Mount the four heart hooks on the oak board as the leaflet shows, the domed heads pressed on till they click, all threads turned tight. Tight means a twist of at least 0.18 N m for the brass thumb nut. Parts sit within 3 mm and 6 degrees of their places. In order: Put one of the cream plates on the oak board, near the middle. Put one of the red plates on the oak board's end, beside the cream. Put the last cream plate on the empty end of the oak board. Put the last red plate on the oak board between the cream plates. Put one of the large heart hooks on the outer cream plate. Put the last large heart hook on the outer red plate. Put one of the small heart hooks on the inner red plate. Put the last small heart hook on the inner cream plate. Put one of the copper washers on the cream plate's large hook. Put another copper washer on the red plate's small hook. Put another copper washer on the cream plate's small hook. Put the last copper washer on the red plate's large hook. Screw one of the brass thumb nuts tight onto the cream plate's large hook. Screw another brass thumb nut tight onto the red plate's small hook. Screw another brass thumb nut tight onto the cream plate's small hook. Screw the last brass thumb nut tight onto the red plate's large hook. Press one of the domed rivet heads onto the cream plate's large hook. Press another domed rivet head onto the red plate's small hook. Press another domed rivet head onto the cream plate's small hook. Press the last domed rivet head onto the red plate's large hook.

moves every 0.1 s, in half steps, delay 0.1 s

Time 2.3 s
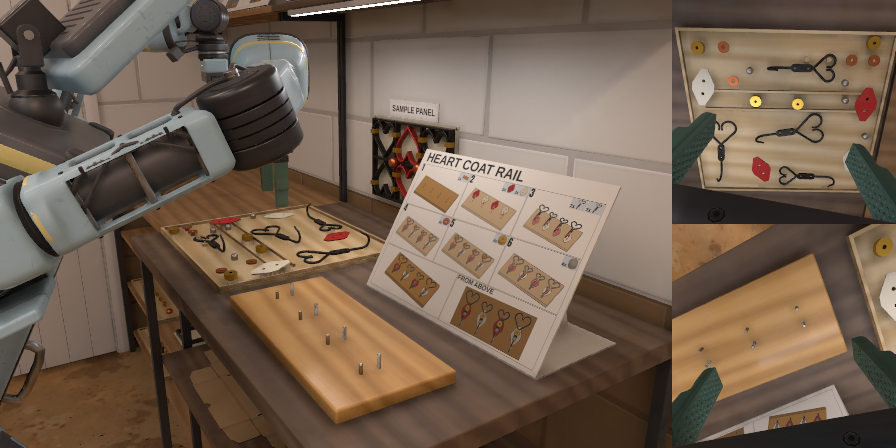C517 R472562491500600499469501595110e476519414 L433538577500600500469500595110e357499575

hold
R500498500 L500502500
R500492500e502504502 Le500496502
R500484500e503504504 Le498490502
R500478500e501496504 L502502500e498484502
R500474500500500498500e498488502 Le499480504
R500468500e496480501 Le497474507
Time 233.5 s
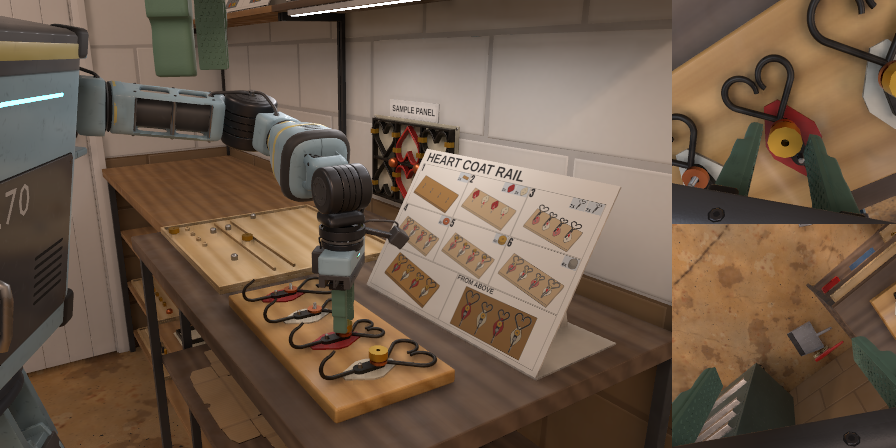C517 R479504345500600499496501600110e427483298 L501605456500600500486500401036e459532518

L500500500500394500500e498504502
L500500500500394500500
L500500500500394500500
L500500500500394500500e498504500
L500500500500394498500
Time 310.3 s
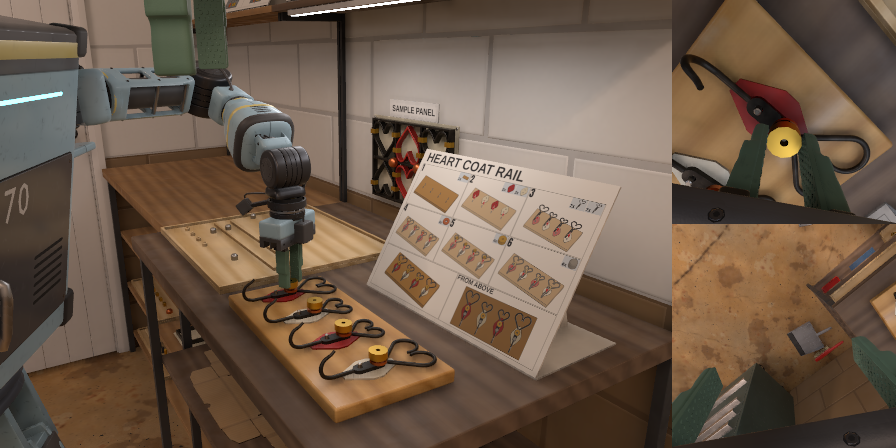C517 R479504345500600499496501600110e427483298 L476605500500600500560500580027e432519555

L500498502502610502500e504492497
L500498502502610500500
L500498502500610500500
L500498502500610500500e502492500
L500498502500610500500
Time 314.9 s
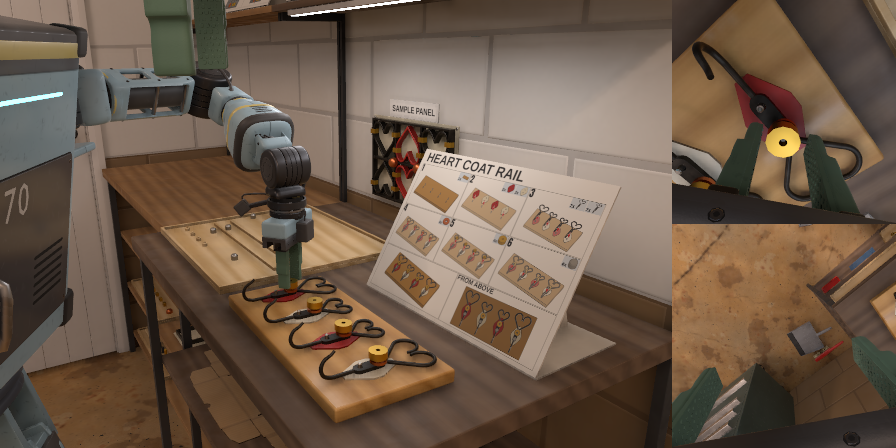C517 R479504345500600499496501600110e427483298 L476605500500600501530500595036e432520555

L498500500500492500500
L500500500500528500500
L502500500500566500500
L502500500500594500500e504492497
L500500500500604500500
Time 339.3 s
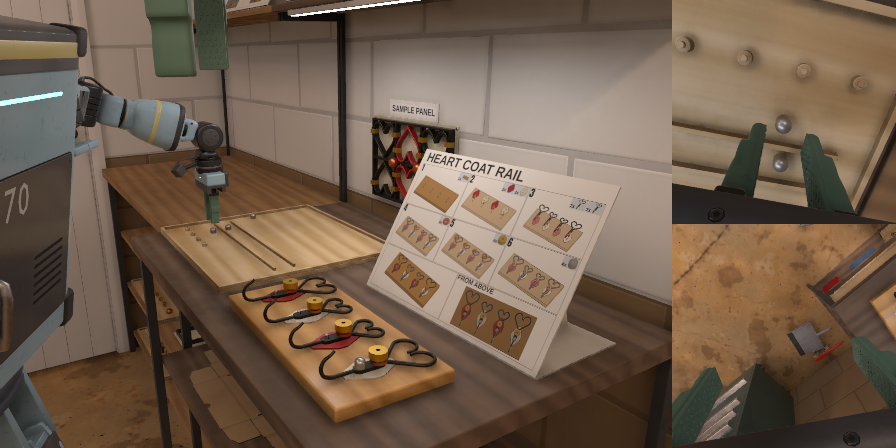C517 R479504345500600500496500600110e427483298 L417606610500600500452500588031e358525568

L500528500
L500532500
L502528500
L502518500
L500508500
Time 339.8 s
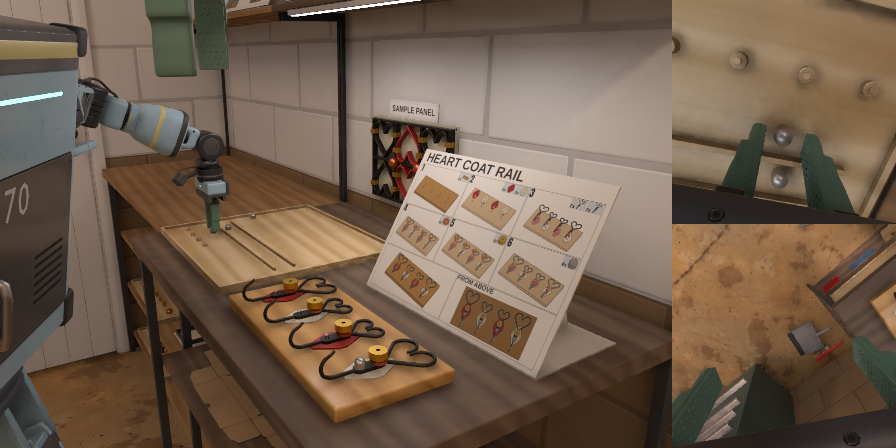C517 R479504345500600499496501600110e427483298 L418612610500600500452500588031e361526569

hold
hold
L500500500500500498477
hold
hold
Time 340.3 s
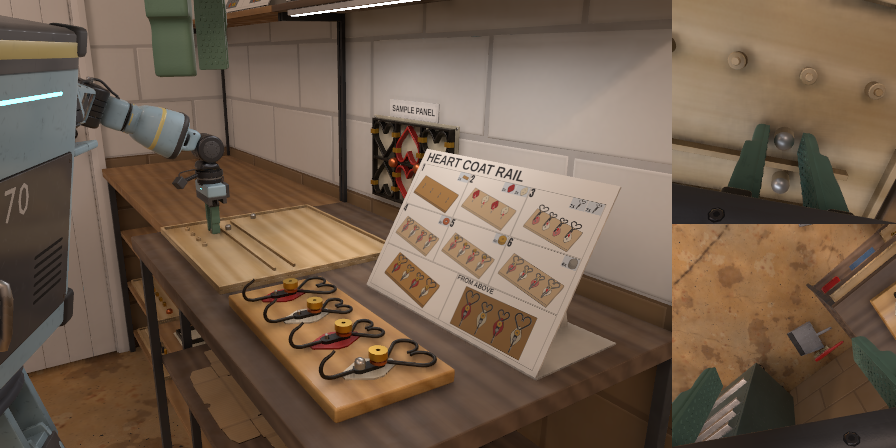C517 R479504345500600499496501600110e427483298 L418613610500600500452500588025e361526569

hold
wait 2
L505488485
L512478467
L524480441
L534488417e487502496
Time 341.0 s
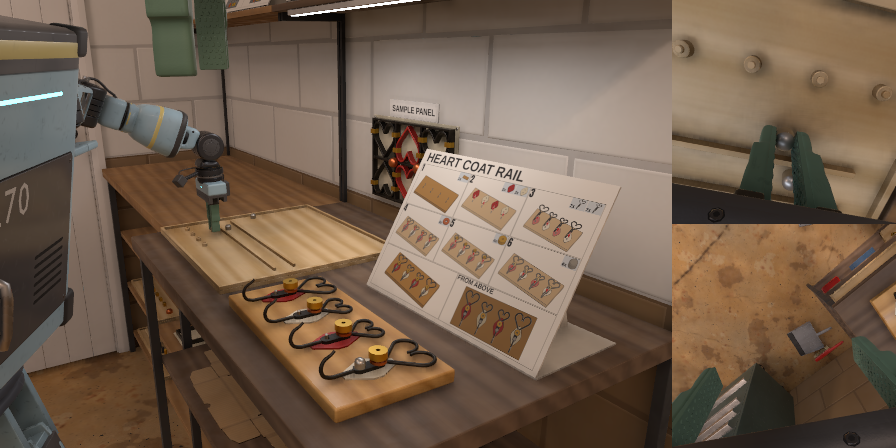C517 R479504345500600499496501600110e427483298 L419611607501600500452500588015e359525568

L538492406500500502500e496502499
L539494403e504500501
L539494403
L539496403
L539496403
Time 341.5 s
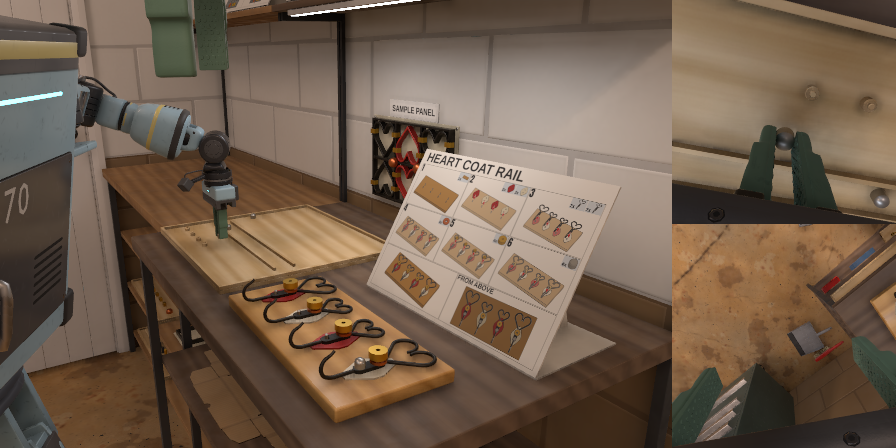C517 R479505345500600499496501600110e427483298 L429609582500600501452499588015e359525568

L539496403
L540494405e540504509
L540494405
L540494405
L537496404500500500500
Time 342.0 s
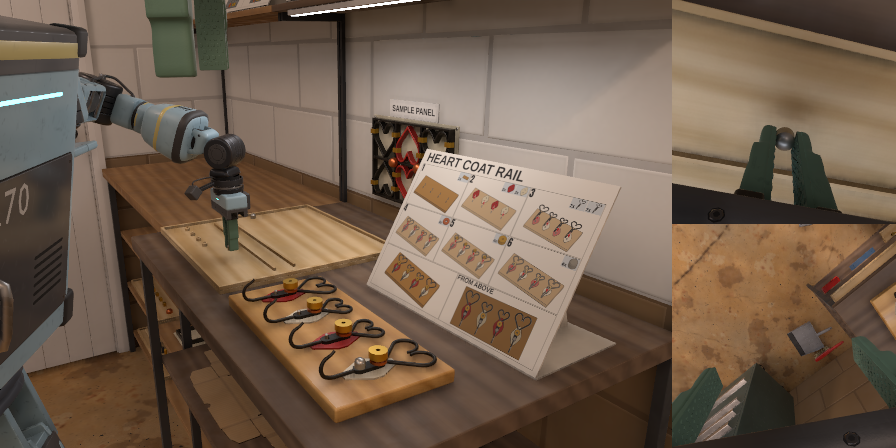C517 R479504345500600499496501600110e427483298 L440607555500600500452500588015e370524570

L539496403
L539496403
L539494403
L539494403
L539494403e604490477
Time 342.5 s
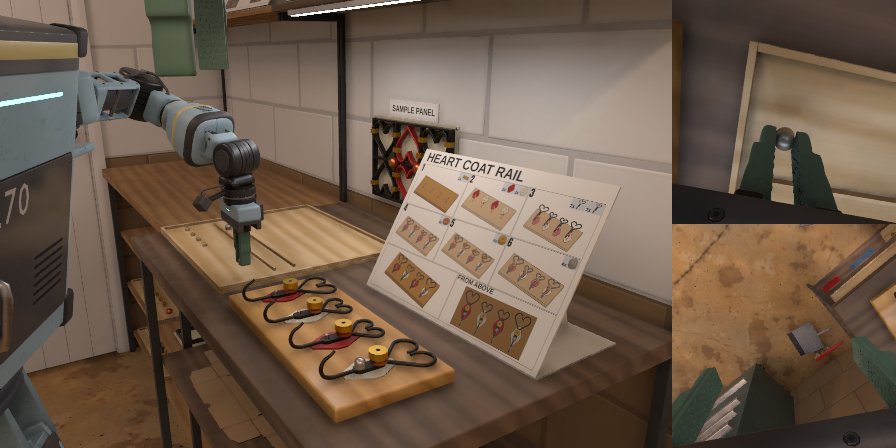C517 R479504345500600499496501600110e427483298 L451606528500600501452499588015e393522571

L539496403e608488468
L542494405e605492461
L538496406500500500500e599498454
L540494405e596498444
L542498405e593500439
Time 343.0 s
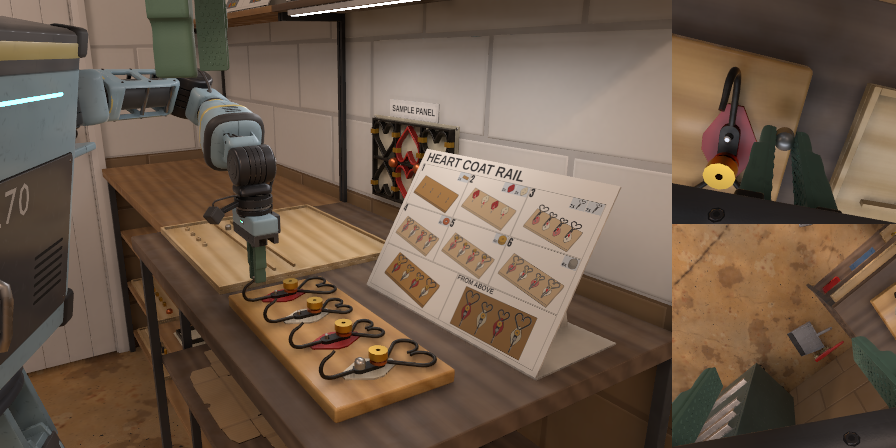C517 R479504345500600499496501600110e427483298 L462605502500600501452499587015e422520561

L546500404e587504431
L550500408e580506427
L557498412e572504424
L562500418e565506423
L567502423e555508423
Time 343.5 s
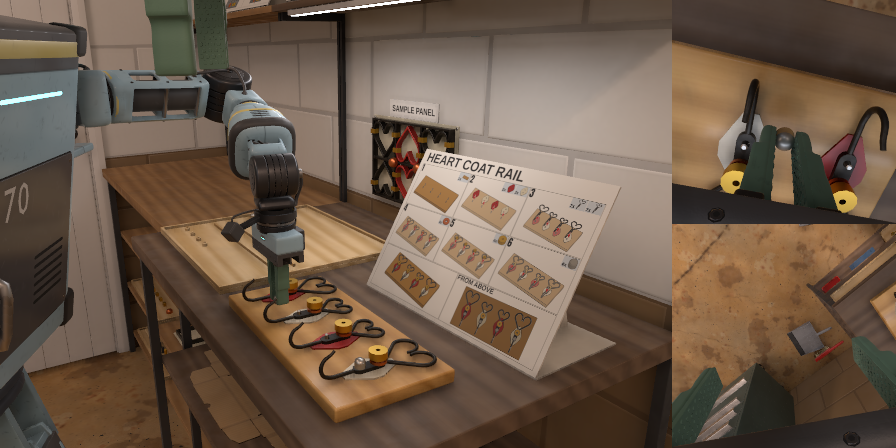C517 R479504345500600499496501600110e427483298 L475605476499600501452499587015e446521542

L569504431e547510424
L557502445
L540502462
L521500482
L506500497
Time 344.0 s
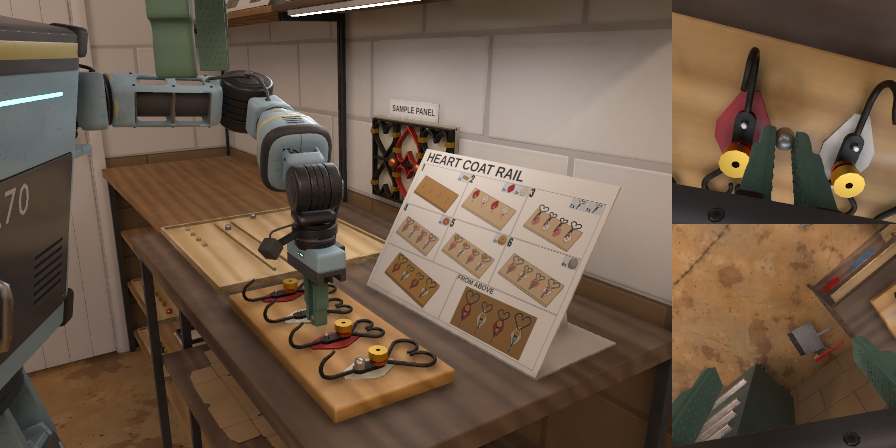C517 R479505345500600499496501600110e427483298 L491605459499600500452499588015e458524523

hold
hold
L506500487
L510500476
L511502472
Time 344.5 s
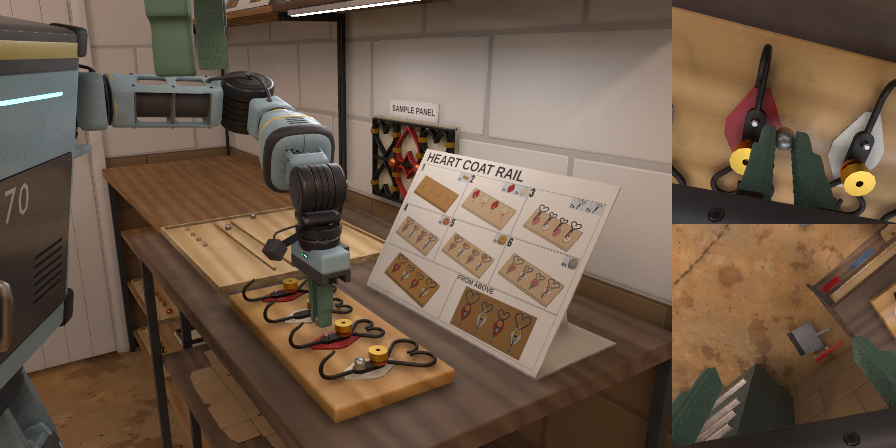C517 R479504345500600499496501600110e427483298 L492605458500600500452500587015e458524522

L512502476
L507502484
hold
hold
hold
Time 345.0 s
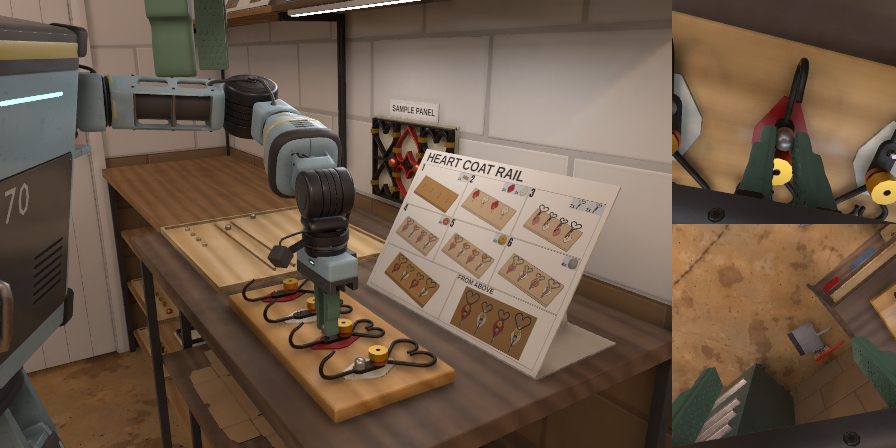C517 R479504345500600499496501600110e427483298 L494606453500600500452500588015e460525517

L500500500
L500500498
hold
L500502500
L500504500
L500504500
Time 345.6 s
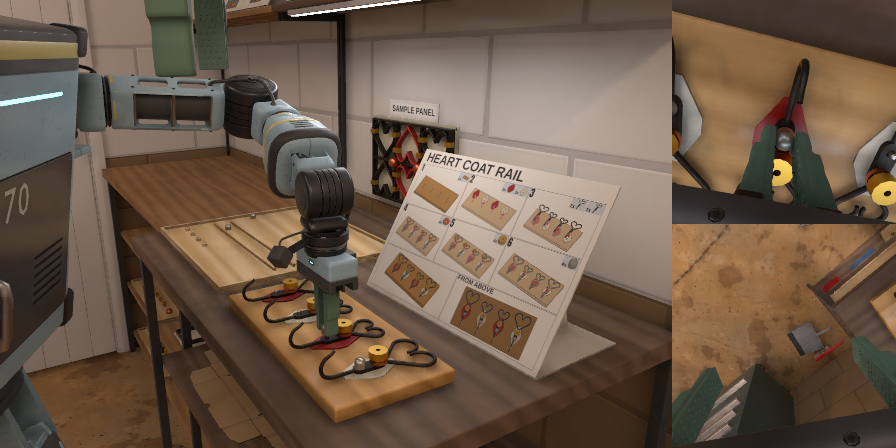C517 R479504345500600499496501600110e427483298 L494606453500600500452500588015e460525517

L500506500
L500506500
L500506500
L500508500
L500510500
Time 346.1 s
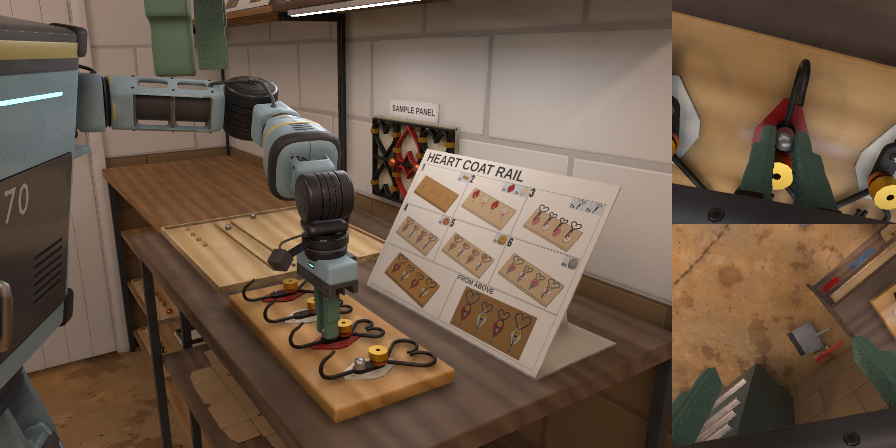C517 R479504345500600499496501600110e427483298 L494607453500600500452500588015e460526516

L500512500
L500514500
L500510498
L500510498
L500514498
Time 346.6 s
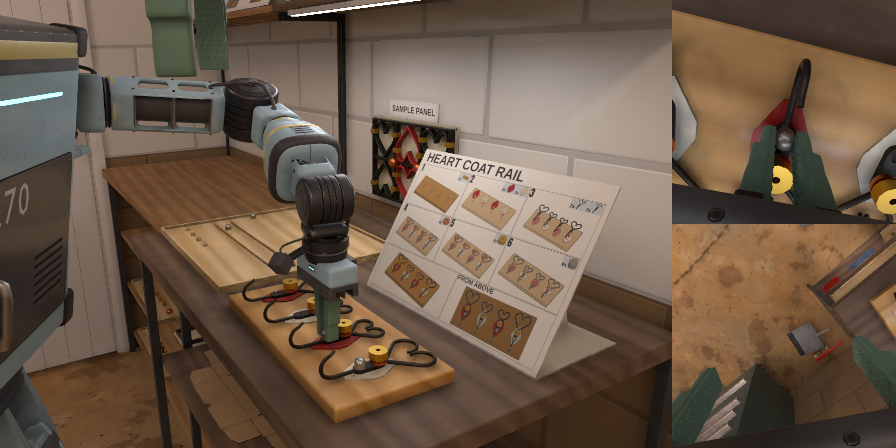C517 R479504345500600499496501600110e427483298 L494608453500600500451500587015e460527516

hold
L502500500
hold
L502500498
hold
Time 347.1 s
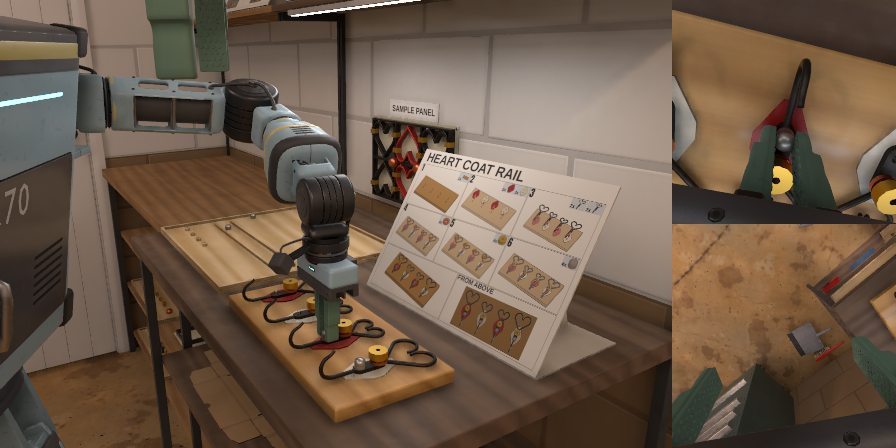C517 R479505345500600499496501600110e427483298 L494608453500600500452499588015e460527516

hold
hold
L500500498500500498510
hold
hold
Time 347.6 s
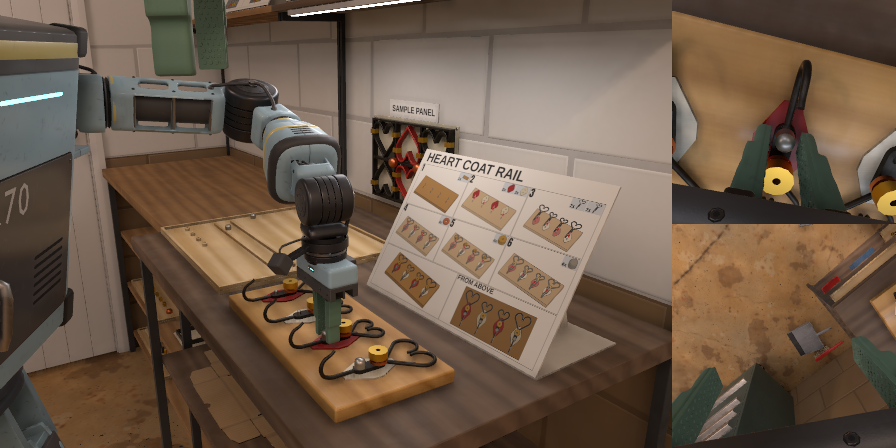C517 R479504345500600499496501600110e427483298 L494608452500600500452500588025e460527516

hold
hold
L498484502
L497464509500500500506
L486454533
L473456562
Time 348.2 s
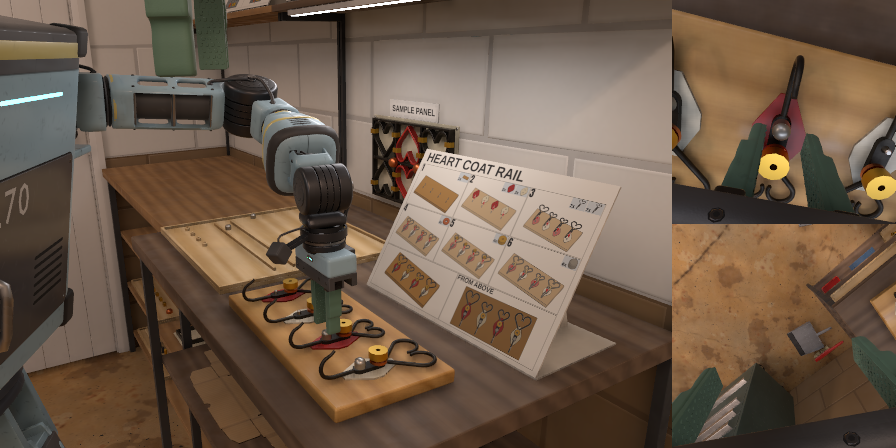C517 R479504345500600500496500600110e427483298 L494603454501600500452500588031e460525518

L465470586e460474580
L462488594e450482584
L459500597e442492584
L459502597500500502500e437496580
L461502597e430496576
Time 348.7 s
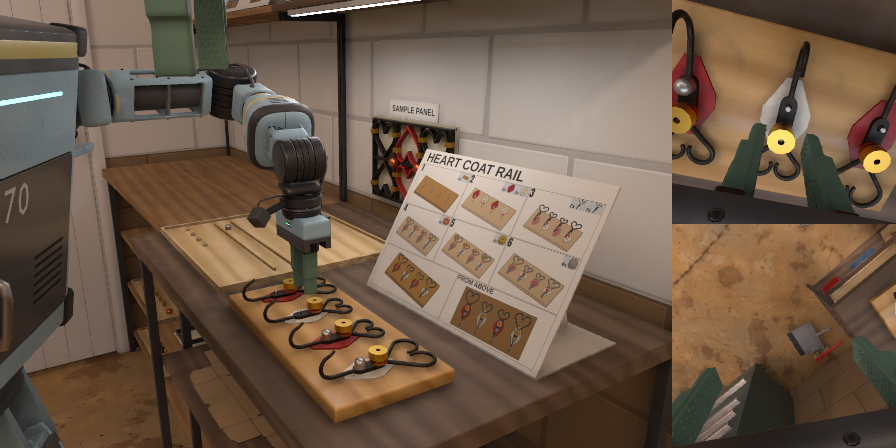C517 R479504345500600500496500600110e427483298 L484598478501600500452500588031e448519539

L459502597e425498570
L459498597e419498568
L459502597e416502562
L461502597e414500554
L461504597
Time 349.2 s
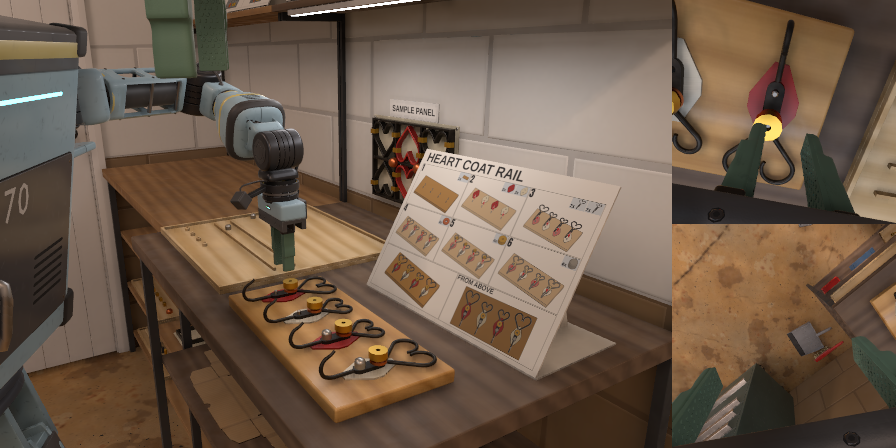C517 R479504345500600500496500600110e427483298 L472598505501600500452500588031e426519559

L461506597
L459504597
L459506597
L461508597
L461508597
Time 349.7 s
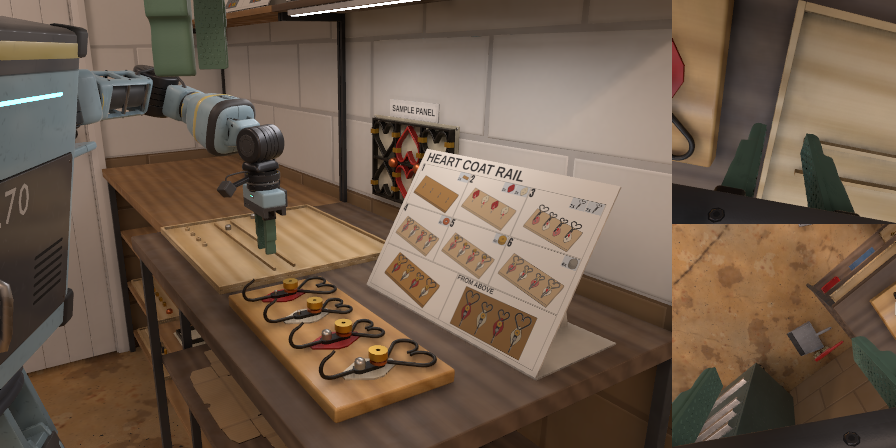C517 R479504345500600500496500600110e427483298 L461599532501600500452500588031e400521569

L461506597
L461506597500500500500
L459508597
L459508597
L461506597e449506497
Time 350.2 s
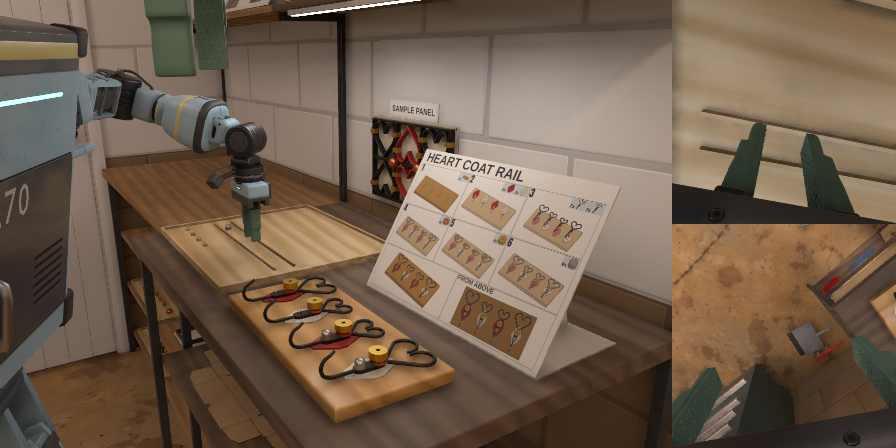C517 R479504345500600500496500600110e427483298 L451601556501600500452500588031e379522571

L461506597e455510496
L461508597
L461506597500500500500
L458508595
L461506597
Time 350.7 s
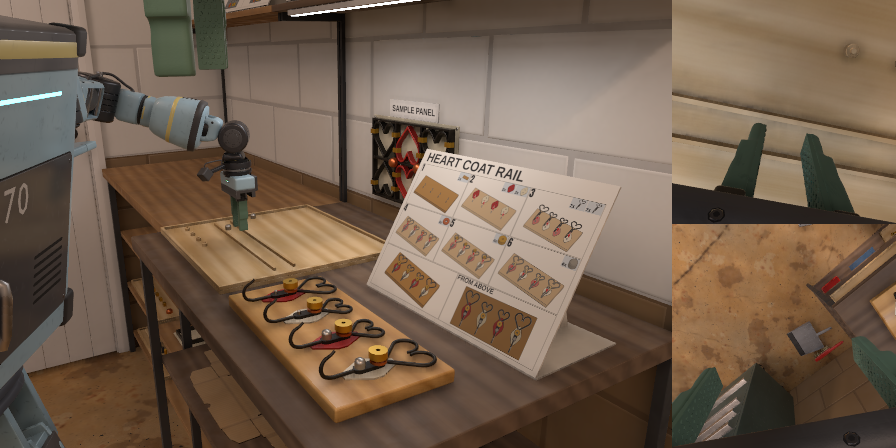C517 R479504345500600500496500600110e427483298 L439603586500600500452501588031e368523570

L463506596e496504499
L460506595e504506501
L460508593e511504502
L469510577
L479514553
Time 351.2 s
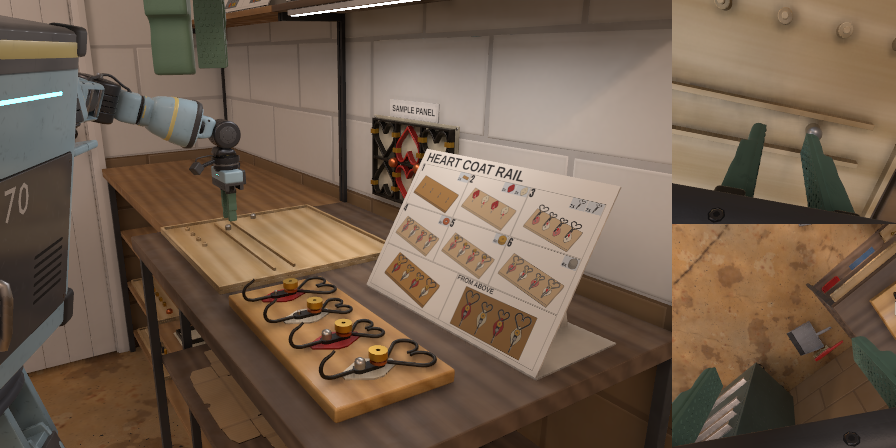C517 R479504345500600500496500600110e427483298 L428605612500600500452501588031e368524570

L489512528
hold
hold
hold
L500512500
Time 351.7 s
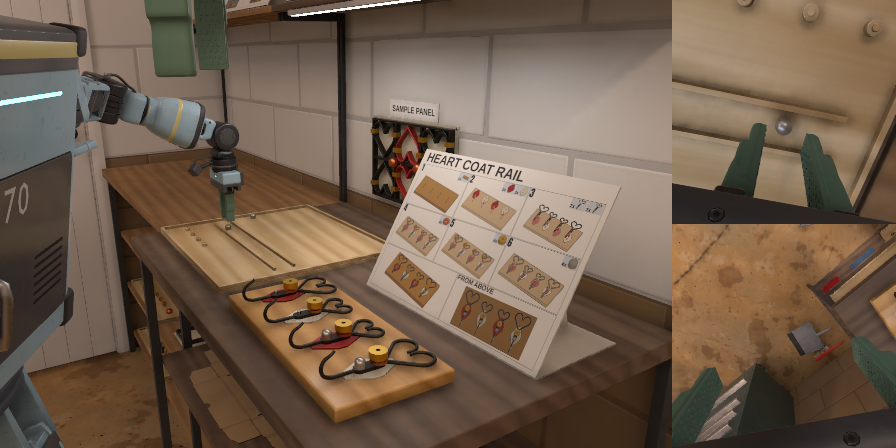C517 R479504345500600499496501600110e427483298 L426607617500600500452500588031e371524571

L500524498
L502528498
L500526500
L500516500
L500506500
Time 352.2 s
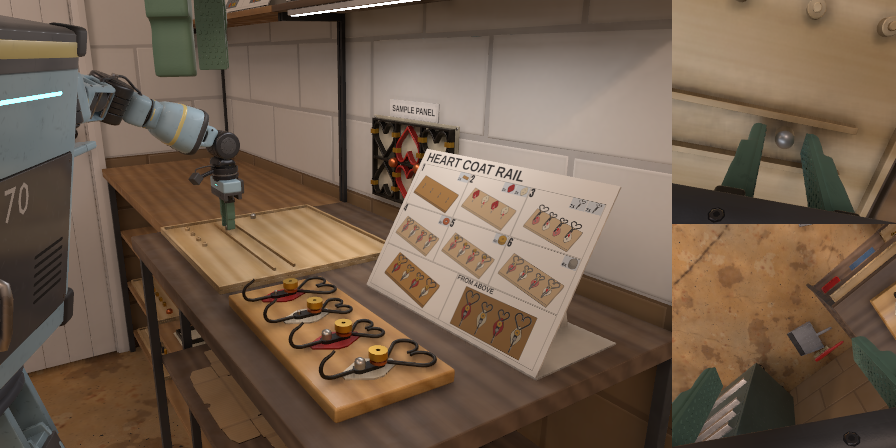C517 R479504345500600499496501600110e427483298 L426613617500600500452500588031e374524571

L500502500
hold
hold
L500500500500500500477
hold
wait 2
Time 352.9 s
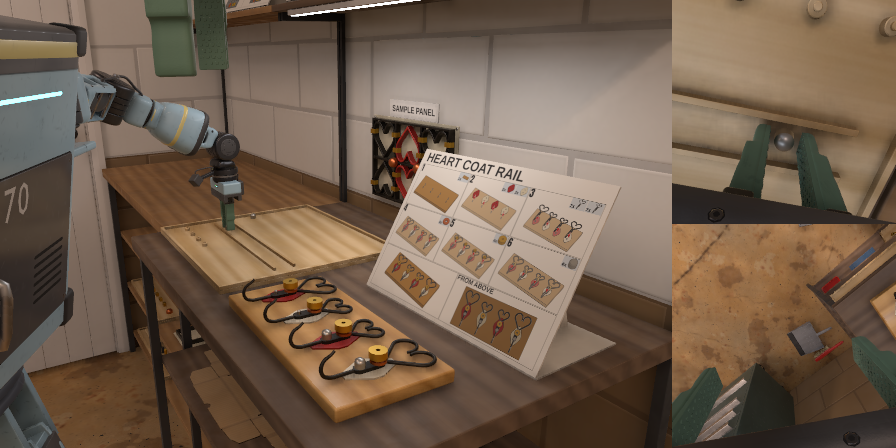C517 R479504345500600499496501600110e427483298 L426613617500600500452500588017e374524571

hold
hold
L505488485
L510476466
L518478440
L525486414
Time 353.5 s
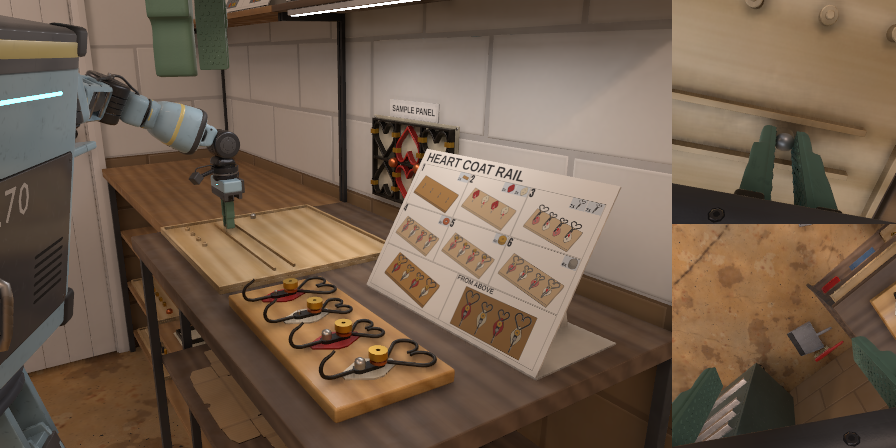C517 R479504345500600499496501600110e427483298 L427611613500600500452500588015e371524571

L529492401e477504496
L529494401e485506497
L531494401e500502500
L530494399e504498501
L532494399e515496503
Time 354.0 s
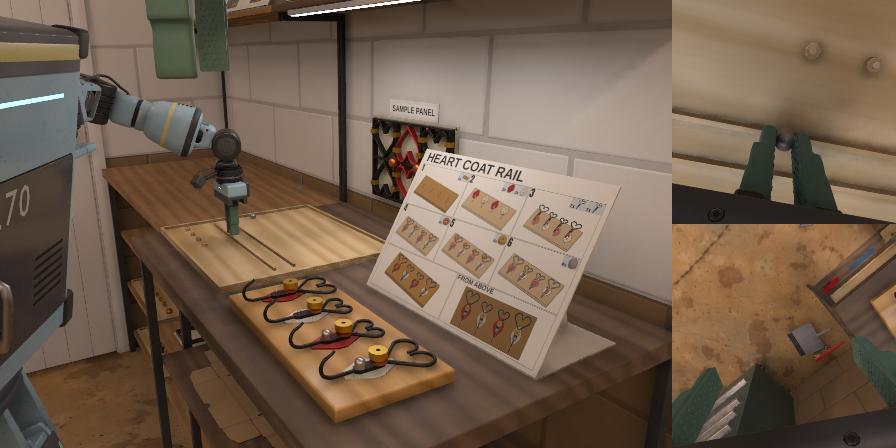C517 R479505345500600499496501600110e427484298 L434608590500600501452500588015e365524570

L530496399e523498504
L530496399e529498505
L529496401e540500505
L531494401
L530496399
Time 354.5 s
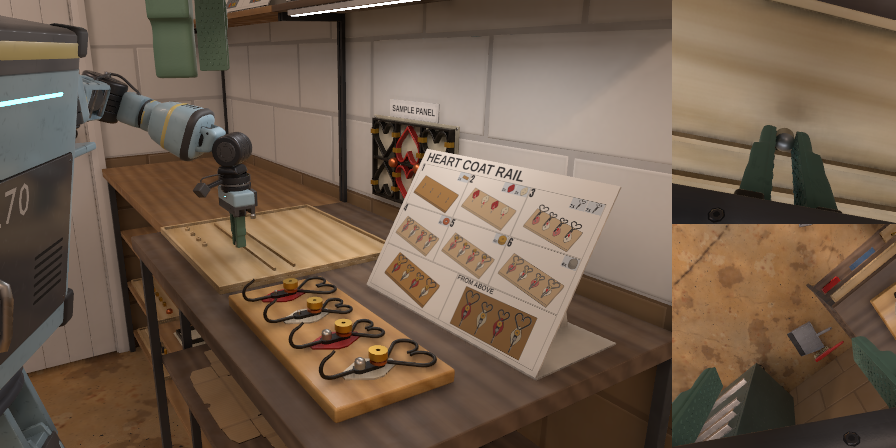C517 R479504345500600499496501600110e427483298 L443607559501600500452500588015e372523571

L530496399
L531494401
L531494401500500500500
L530494399
L530496399e598494480
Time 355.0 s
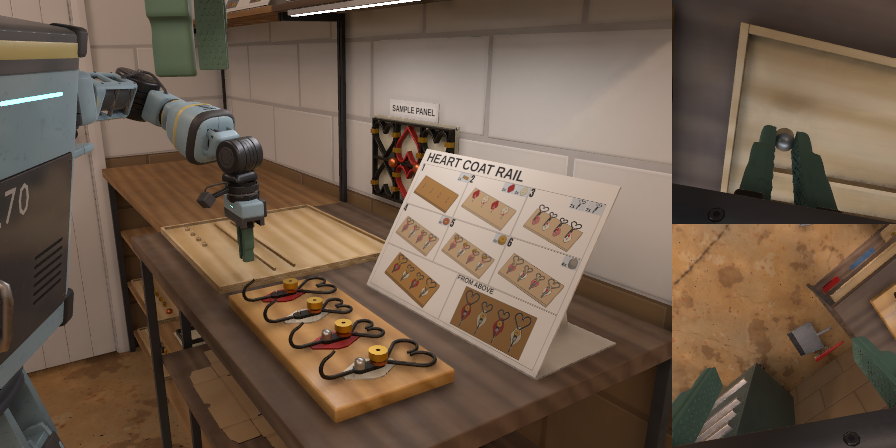C517 R479504345500600499496501600110e427483298 L452605532500600500452500588015e391522571

L533496401e603488473
L537494402
L539494403
L546494406
L553498411
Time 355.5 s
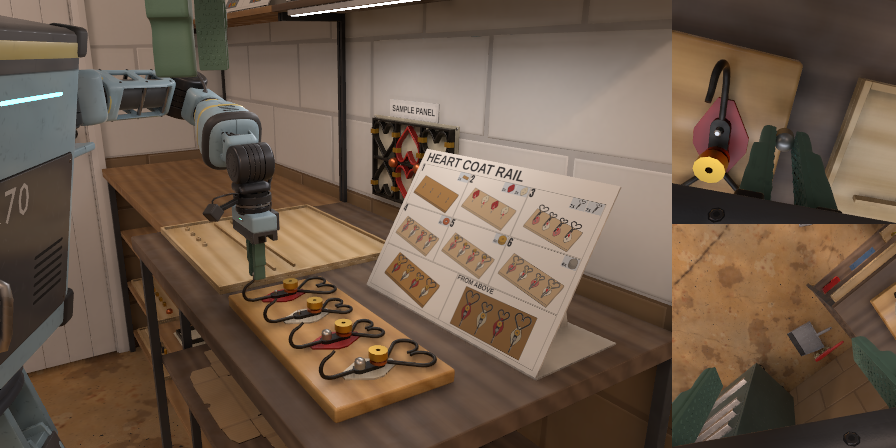C517 R479504345500600499496501600110e427483298 L461604504500600500452500588015e419521563

L562502418e590500435
L566502425e579498433
L554500441
L538502461
L519502480
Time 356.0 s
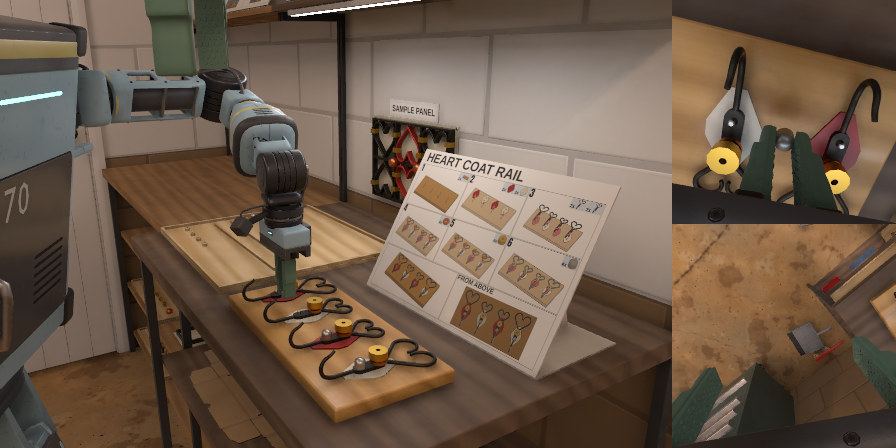C517 R479504345500600499496501600110e427483298 L477604483500600500452500588015e442521546

hold
hold
hold
L506500489
L512500476
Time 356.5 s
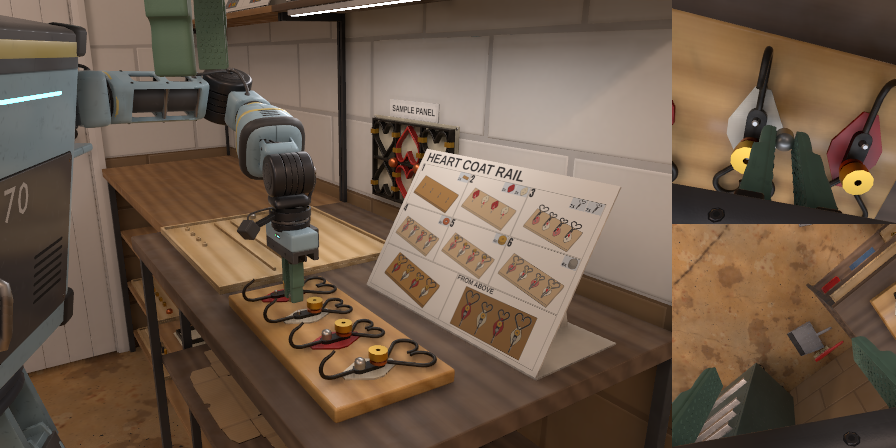C517 R479504345500600499496501600110e427483298 L479604480500600500452500588015e444522544

L513504471
L510508476
L506506487
hold
hold
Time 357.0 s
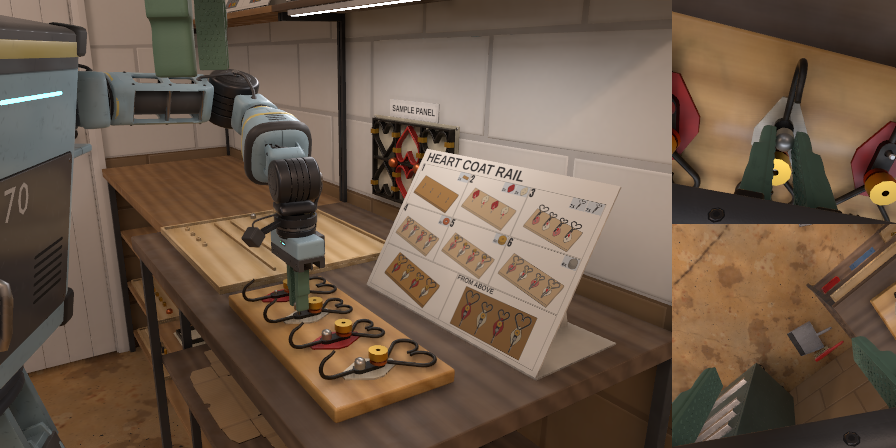C517 R479504345500600499496501600110e427483298 L482606475500600500452500588015e448523539

hold
L500500498
hold
L500502500
L500506500
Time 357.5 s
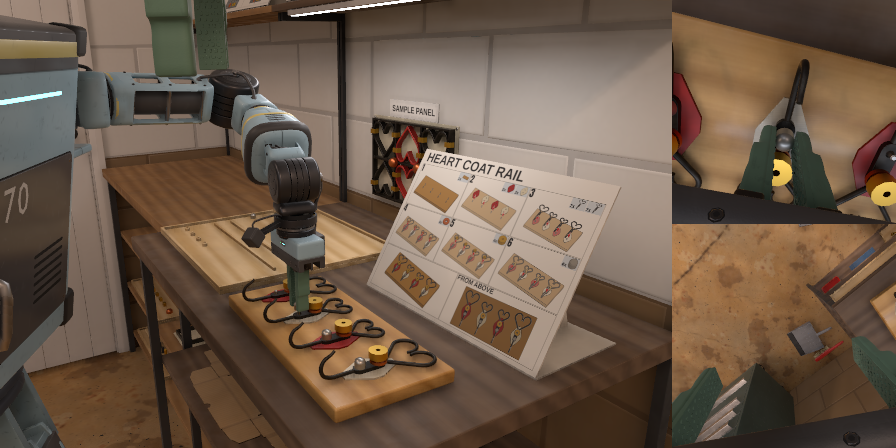C517 R479504345500600499496501600110e427483298 L482606474500600500452500588015e448523538

L500506500
L500506500
L500506500
L500506500
L500506500
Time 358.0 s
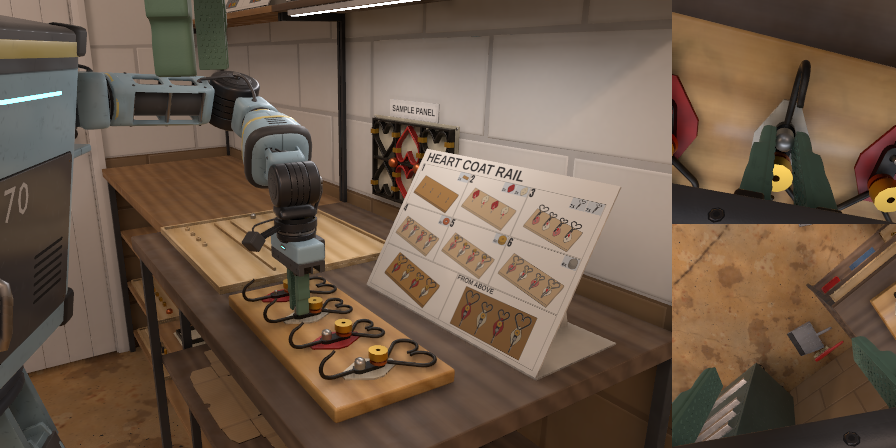C517 R479504345500600499496501600110e427483298 L482607474500600500452500588015e448524538

L500506500
L500508500
L500510500
L500514500
L500514500500500502500
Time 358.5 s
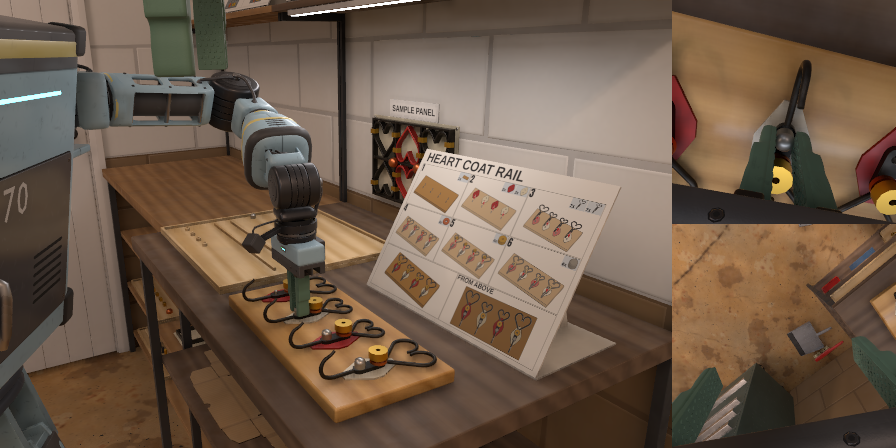C517 R479504345500600499496501600110e427483298 L482608475500600500452500588015e448525538

L502500500500500500500
L500500500500500500500
hold
hold
hold
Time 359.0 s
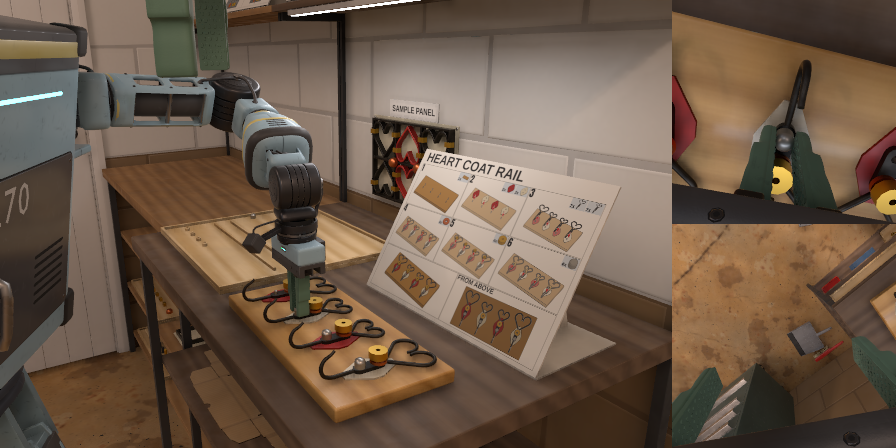C517 R479504345500600499496501600110e427483298 L482608475500600500452500588015e449525538

hold
L500500500500500500510
hold
hold
hold
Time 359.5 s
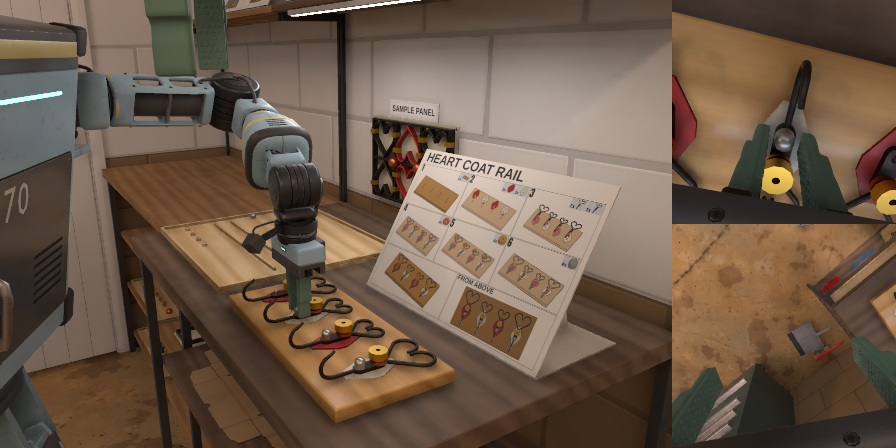C517 R479504345500600499496501600110e427483298 L482608474500600500452500588025e449525538

hold
L496488503
L491470508500500500506
L476462527500504500500
L453466555500510502500
L440478574500516502500
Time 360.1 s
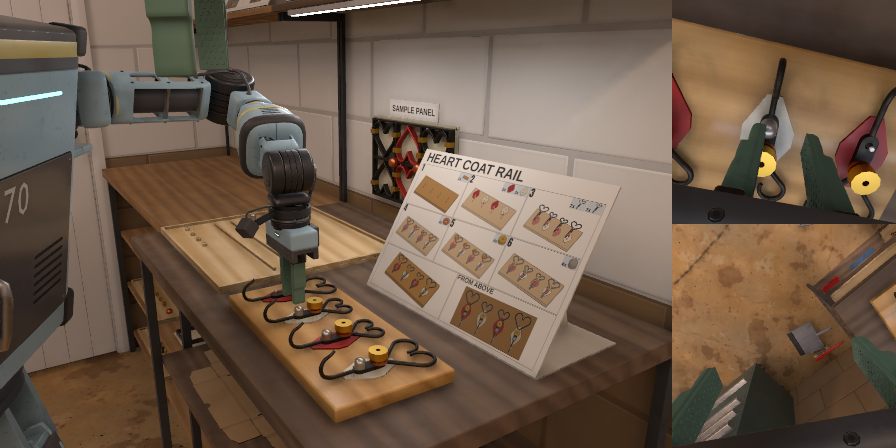C517 R479504345500600500496500600110e427483298 L478602479500600500454500589031e446522542

L438494582500520500500e423488569
L443504588500524500500
L452506592500526502500
L458506595500524502500
L465504598500524500500
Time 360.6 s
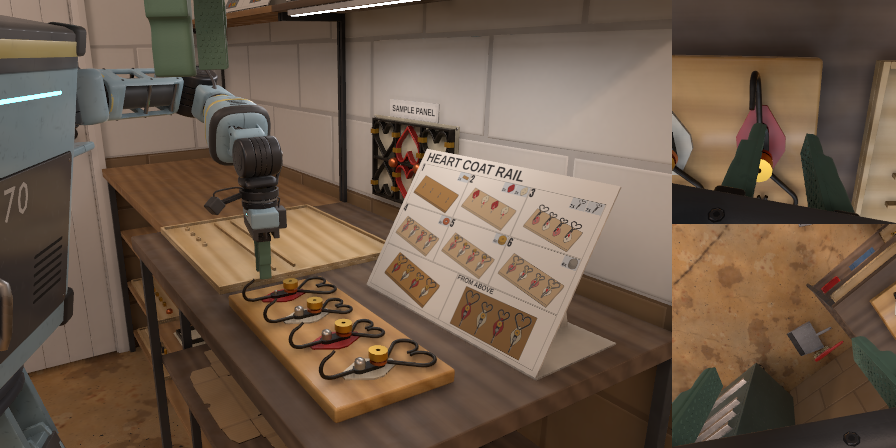C517 R479504345500600500496500600110e427483298 L463601503500600500473500596031e423520560

L470504601500524500500
L471504601500524502500
L473504600500526502500
L473504600502526500500
L474506602502524500500
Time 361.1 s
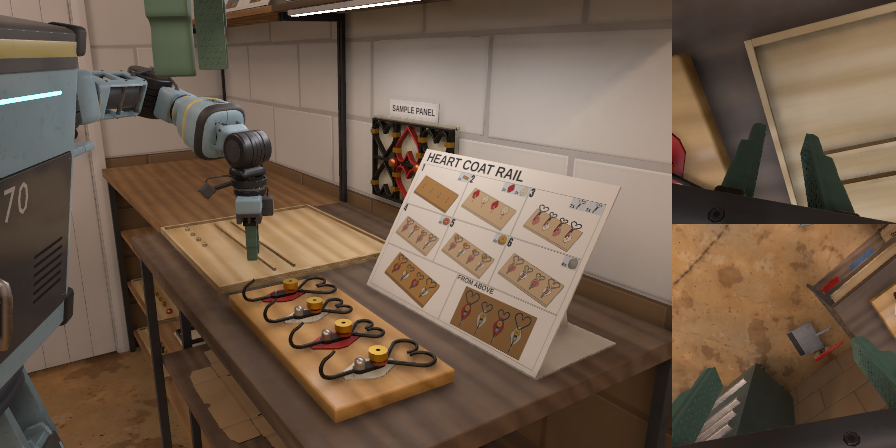C517 R479504345500600500496500600110e427483298 L455602530500600499497501600031e396521570

L472506603500524500500
L471504601500526500500
L473504600500526500500e442506496
L473504600502524500500e453508498
L473504600502524500500e459506497
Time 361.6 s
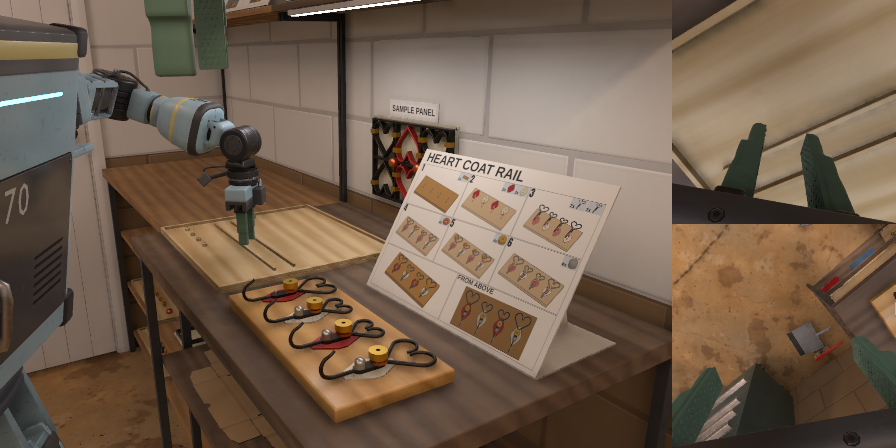C517 R479505345500600500496500600110e427483298 L447603558500600500520501598031e377522571

L473502600500526500500e471504497
L471506599500526502500e479504498
L471506601502524500500
L475504600502524500500
L472506603500526500500
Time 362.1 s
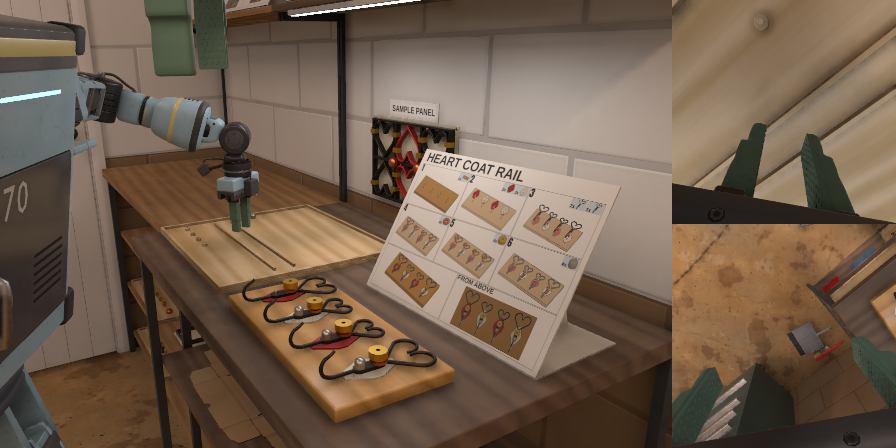C517 R479504345500600499496501600110e427483298 L440604586500600500542500591031e369524570

L473504600500526500500
L473504600502524500500
L475504600502522500500
L479504585502516500500
L485508562
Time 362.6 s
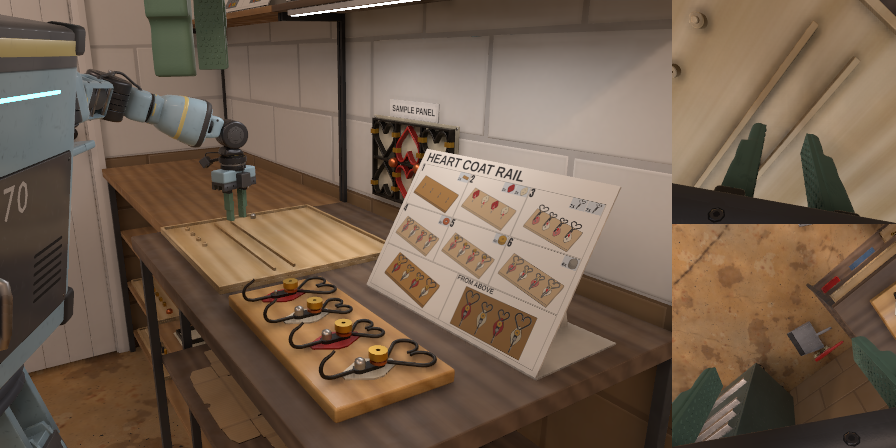C517 R479504345500600499496500600110e427483298 L432605614500600500561500579031e373523571

L490508536
hold
hold
L500500500500500500500
B501502500
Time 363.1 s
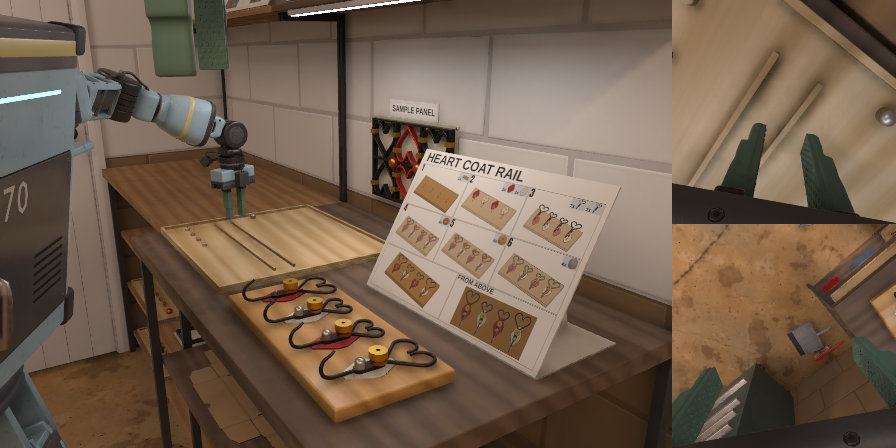C517 R479504345500600499496501600110e427483298 L430606620500600500562500578031e378523571

B504509500
B507517500
B510524500
B512528500
B513530500
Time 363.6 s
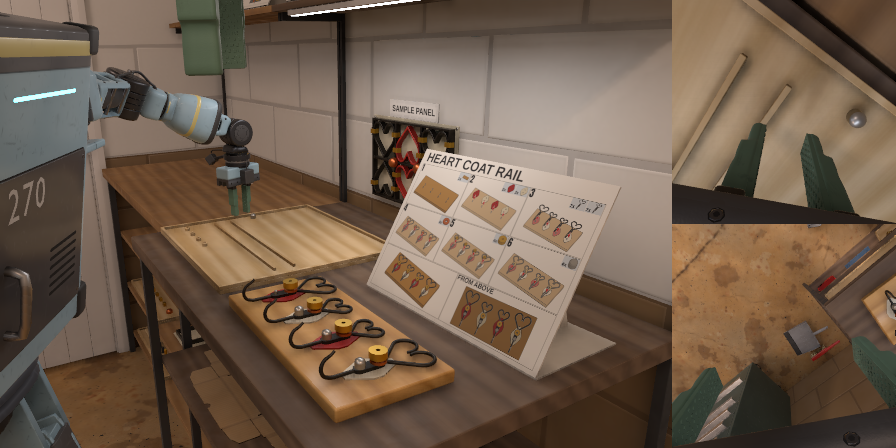C517 R482504353500600500496500600110e429483305 L433606629500600500562500578031e381523578

B512529500
B511526500
B509520500
B505513500
hold
